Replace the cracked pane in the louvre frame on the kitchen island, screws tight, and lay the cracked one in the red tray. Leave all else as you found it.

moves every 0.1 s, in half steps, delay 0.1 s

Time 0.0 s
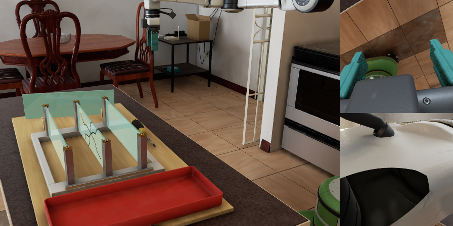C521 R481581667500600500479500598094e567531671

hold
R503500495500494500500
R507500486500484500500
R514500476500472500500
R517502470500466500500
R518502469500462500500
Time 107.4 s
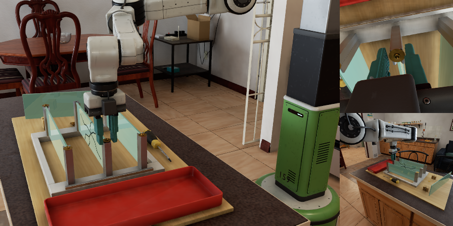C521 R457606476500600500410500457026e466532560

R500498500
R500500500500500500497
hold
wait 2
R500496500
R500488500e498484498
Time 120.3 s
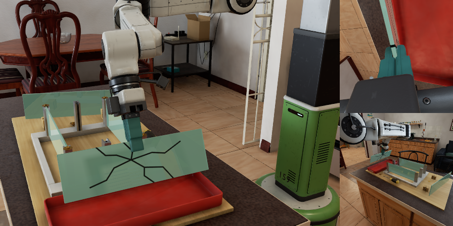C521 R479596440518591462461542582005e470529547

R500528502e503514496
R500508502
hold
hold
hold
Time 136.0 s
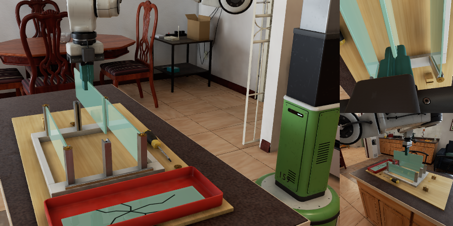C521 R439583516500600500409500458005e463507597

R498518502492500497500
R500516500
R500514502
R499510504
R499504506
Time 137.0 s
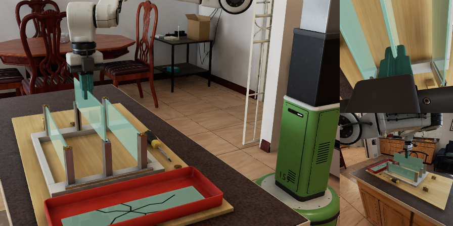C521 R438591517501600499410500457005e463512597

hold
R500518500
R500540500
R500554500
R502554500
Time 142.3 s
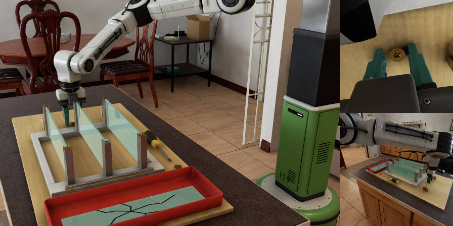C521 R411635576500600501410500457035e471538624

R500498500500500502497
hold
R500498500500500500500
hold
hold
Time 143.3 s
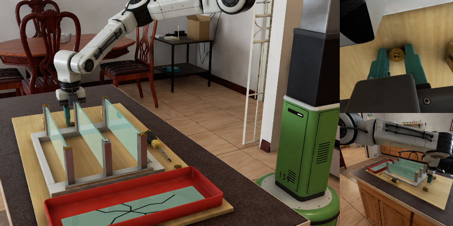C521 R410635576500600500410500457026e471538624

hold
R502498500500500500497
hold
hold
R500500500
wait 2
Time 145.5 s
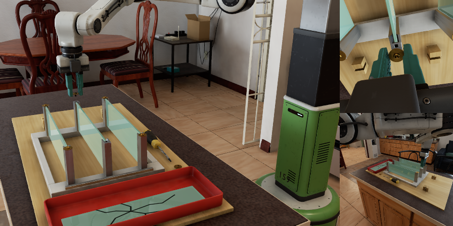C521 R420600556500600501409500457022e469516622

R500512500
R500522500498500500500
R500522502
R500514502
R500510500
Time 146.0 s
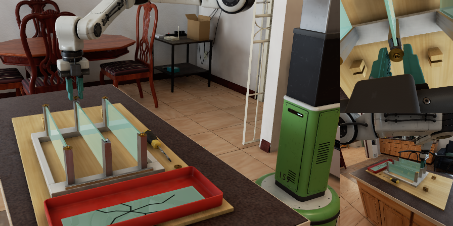C521 R419604556500600500410500457022e469518622

R500508500
R500506500
hold
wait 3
R500500500500500500513
hold
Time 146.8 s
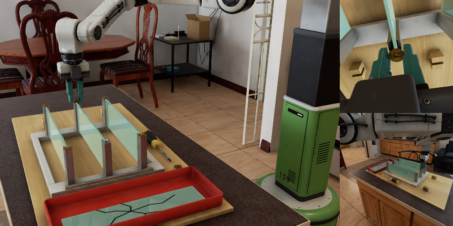C521 R419606556500600500409500457022e469520622

hold
hold
hold
hold
R502496500
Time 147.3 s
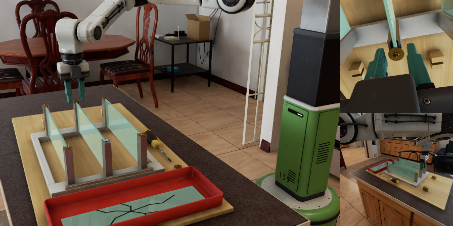C521 R419606556500600500409500457035e469520622

R507472495
R518450487e502466502
R546462467e502466500
R574488446e496482487
R588504434e493492481
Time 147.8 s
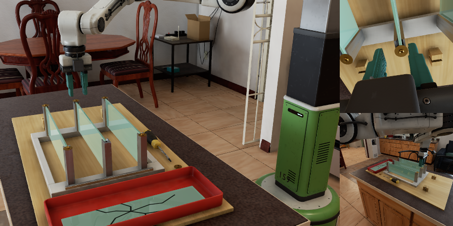C521 R424599553500600500409500458035e469515622

R591504432
R592504435
R593506433
R591506432e485508457
R591506432e484504449
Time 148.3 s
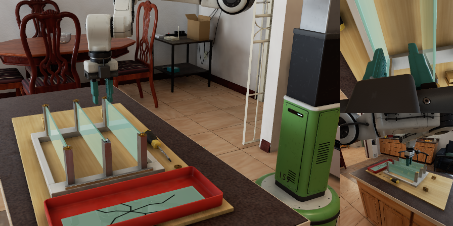C521 R448600535500600500409500458035e467515615

R590506434e485508445
R590506434e486514439
R589504432e486514431
R591504432e489518423
R591506432e492516417
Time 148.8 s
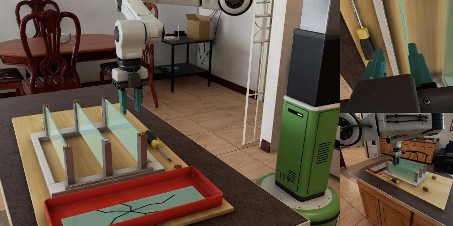C521 R472602518500600500409500458035e463517600

R592508435
R588504434
R588510436
R579534441
R565558450e516548420
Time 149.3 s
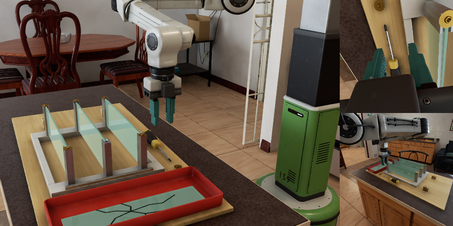C521 R493604502500600500409500458035e462523577

R540584470e515556448
R516594489e512558476
R504582501
R500558500
R500530500
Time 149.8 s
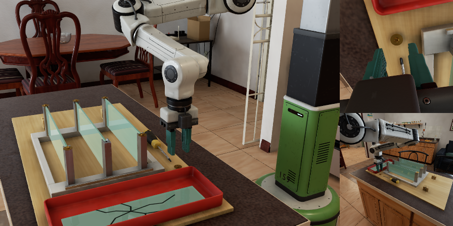C521 R505622493500600500409500458035e465537565

hold
hold
hold
hold
R498518500
R498536500502500500500
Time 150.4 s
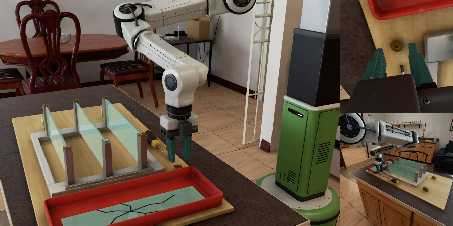C521 R505628493500600500409500457035e466540565

R500536500
R500522500
R500510500
R500504500
hold
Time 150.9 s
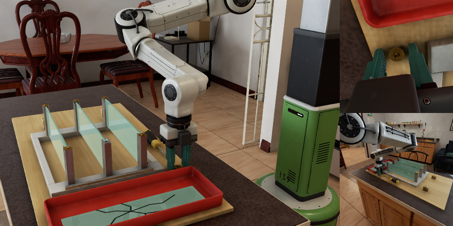C521 R504635493500600501409500457035e467544564

R500498500500500500497
R500498500
hold
hold
hold
R500500500500500500497
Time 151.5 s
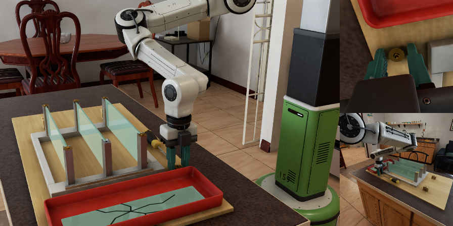C521 R504635493500600500410500457032e467544564

hold
R500500500500500500497
hold
R500498502500500500497
hold
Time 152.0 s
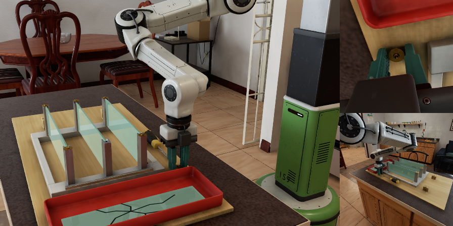C521 R504635493500600501410500457026e467544564

R500498500500500500497
hold
hold
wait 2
R500470500
R500436500e489458504
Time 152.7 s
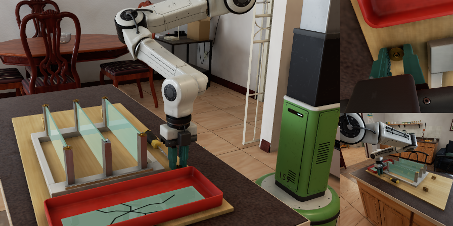C521 R504635493500600501410500457022e467544564

R500408500e485436507
R500396500e487430506
R500390500e488426508
R492392497
R462418485
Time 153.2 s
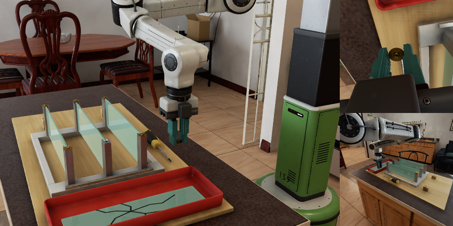C521 R504615493500600500410500457022e464529565

R429448474
R406478466
R399494462e498492498
R397502462e502496488
R395502462e503500480
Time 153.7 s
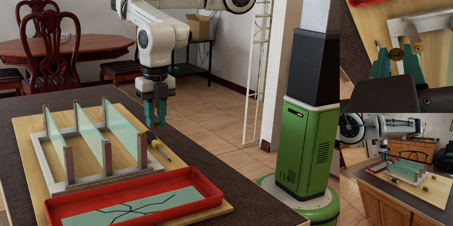C521 R486600486500600501410501457022e464521567

R399502462e506508477
R405500465e507512473
R424500473e507510473
R445500480e503504482
R471500489e504502490
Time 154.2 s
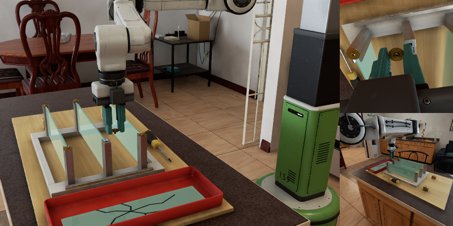C521 R461600477501600501410501457022e465523561

Re498502498
hold
hold
hold
hold
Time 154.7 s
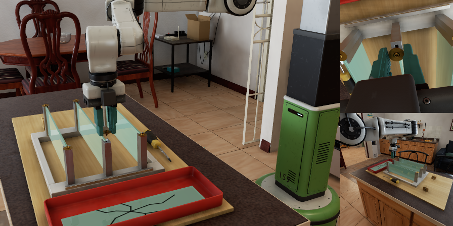C521 R457600476500600501410500457022e465523559

R500512502
R500520502498500500500
R500522502
R500516502
R500512500
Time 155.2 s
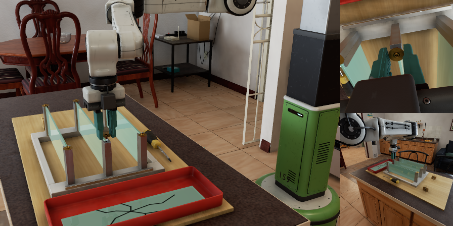C521 R457603476500600500410500457022e465525560

R500508500
R500504500
hold
hold
R502502500
R502504500500500500513
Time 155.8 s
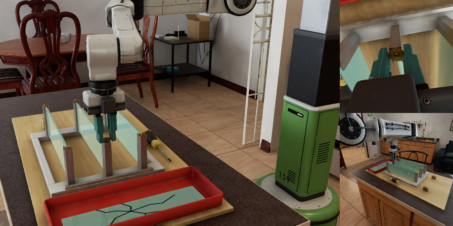C521 R457606476500600500410500457022e465527560

hold
R500500500
hold
hold
hold
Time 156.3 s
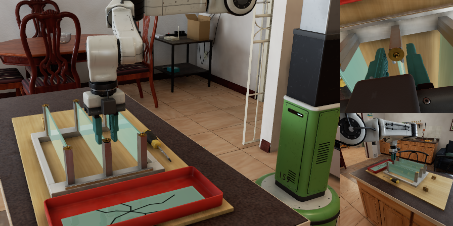C521 R457606476500600500410500457035e466527560

R500494502500500500513
R503474509
R509454520e492466523
R519464552
R530490586500502500500
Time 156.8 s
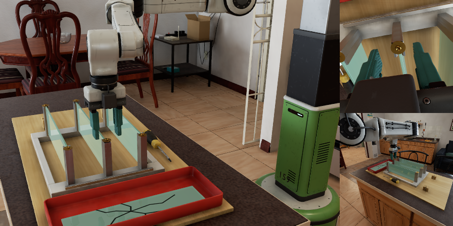C521 R458601478500600500409500457048e465524562

R537506604
R539508604e489490598
R539508602e498488593
R537508602e500490593
R539510604e508496595
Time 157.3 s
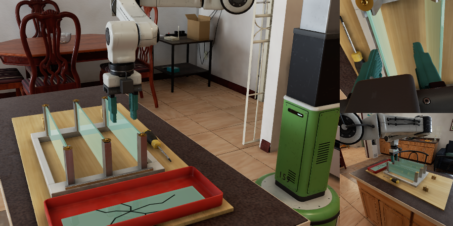C521 R467601503500600499409499458048e462520586

R537504602
R539510604
R535506601502502500500
R536522598
R532540587
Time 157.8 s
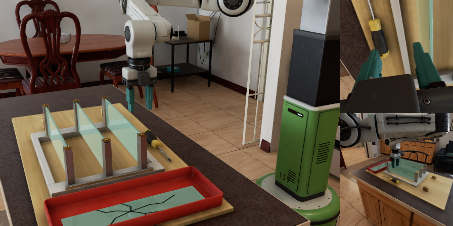C521 R477603530500600499409499459048e465519612

R520566558
R511584528e509558518
R505578507e502554498
R502558502e501538494
R500530500
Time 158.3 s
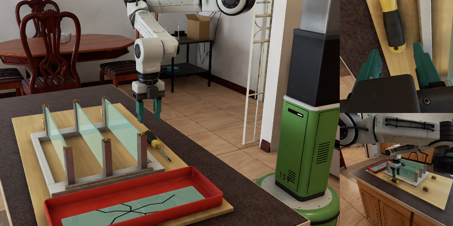C521 R482620543500600500409500459048e469531623

hold
R500500500
R500500500
R500502500
R500514498
R502530498
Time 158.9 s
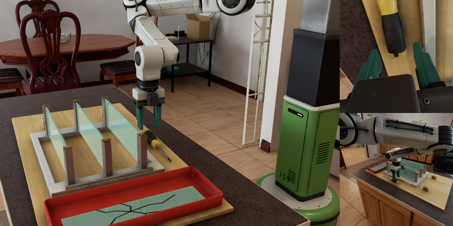C521 R481624543500600500409500459048e469533622

R502538498
R502536500
R500532500
R500528500
R500516500
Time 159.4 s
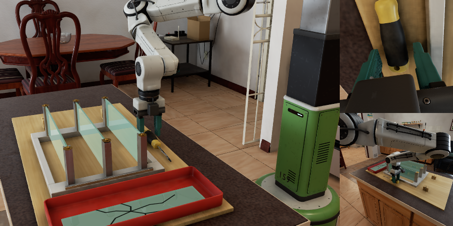C521 R482633543500600500409500459048e470540621

R500504500
hold
R500500500500500500497
R500500500500500500496
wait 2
R500498500500500500497
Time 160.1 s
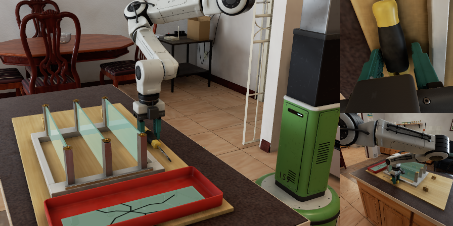C521 R482635543500600500409500459044e470542621

hold
R500498500500500500497
hold
R502500500500500500497
hold
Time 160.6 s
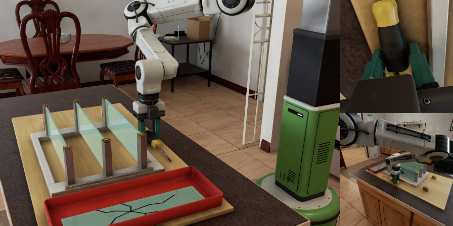C521 R482635543500600500409500459035e470542620

R500500500500500500497
hold
R500500500500500500497
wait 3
R500468500
R502436500500502500500
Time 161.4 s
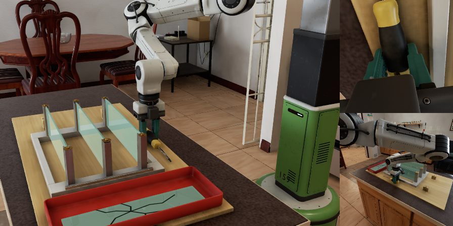C521 R482635543500600500409500459033e470542620

R513422498504510501500e490448500
R525430494508522503500e487462482
R536448492515536505500e482482462
R544466491520546503500e481500446
R550476490522552502500e481508434
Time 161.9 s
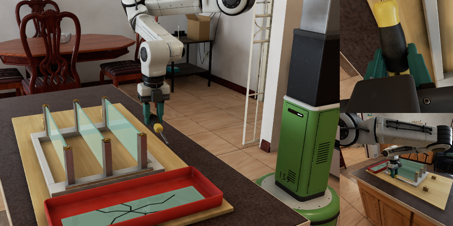C521 R486619542498600506404500474033e468533617

R553478489522554502500e483510432
R555480489522552500500e487512435
R557478489523552496500e490510439
R557478489521554494500e495512446
R557478487522554492500e495510459
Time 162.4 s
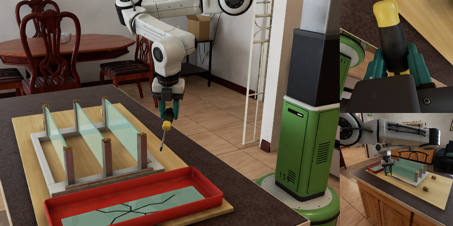C521 R499614540504597524401500516033e464535601

R559478486520552489500
R559478486520552489500
R559478486518552487500
R560478484517552485500
R558478482515554482500
